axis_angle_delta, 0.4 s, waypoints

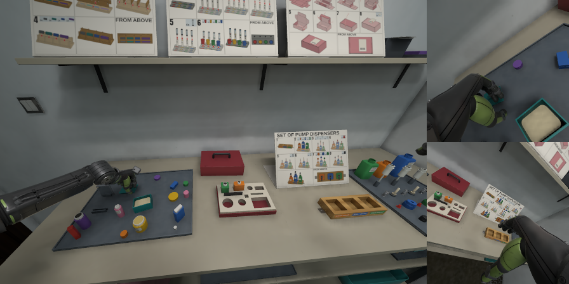R 333 -334 464, -1 0 -100, 100 0 -1, 96, tips 15 -12 123, 21 106 124, 4 106 125, -13 107 122, -28 104 102. L 509 478 77, 0 -1 -100, -93 -37 1, 22, tips 15 -27 124, 24 -64 126, 6 -64 126, -10 -40 66, -22 -39 60. Base. Head 10 30. Camera 111 16 606, 85 15 -50, 17 -99 0

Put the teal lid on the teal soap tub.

right rotation: 0.20 -0.98 0.01 0.4; thumb: 0.0 0.0 0.0; index: 0.0 0.0 0.0; ring: 0.0 0.0 0.0
left position: 2.6 5.1 -0.8; rotation: 0.11 -0.05 -0.99 5.4; gripper: 1.2; thumb: 0.0 -0.5 -0.1; index: -0.1 0.4 -0.1; middle: 0.0 0.3 -0.1; ring: 0.0 0.0 -0.1; little: 0.0 0.0 -0.1
base: 0.0 0.0 0.0
